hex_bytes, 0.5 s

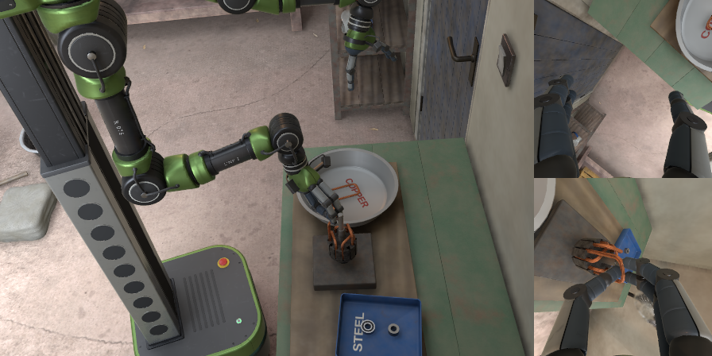R 16 1039 835, 54 62 -58, 42 -79 -45, 0, tips 0 -10 144, 12 8 146, -12 7 146. L 165 977 1306, 27 96 1, -84 24 -49, 126, tips 0 75 145, 12 -74 147, -12 -74 147. Base. Camera 1232, -10 72 68, 99 14 0

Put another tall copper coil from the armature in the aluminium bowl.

80685A780800800800FFF800800800800800800800800800800800800800800800000800800800800800800800800800800800800
